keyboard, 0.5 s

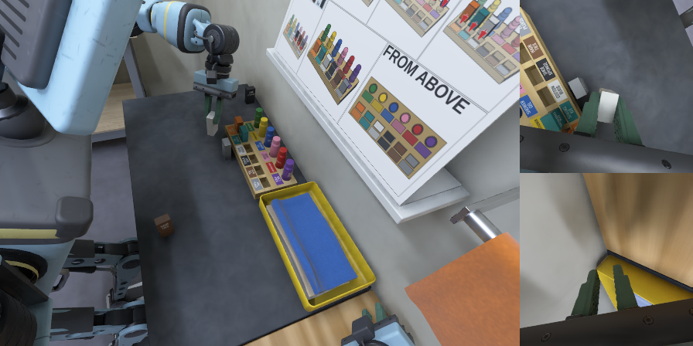R 281 574 128, 41 61 68, -66 71 -24, 20. L -95 504 619, -12 94 -33, -95 -1 32, 19. Base. Camera 1440, 7 77 64, 100 -9 0

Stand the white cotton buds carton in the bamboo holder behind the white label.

L> d48 s8 q19 x4
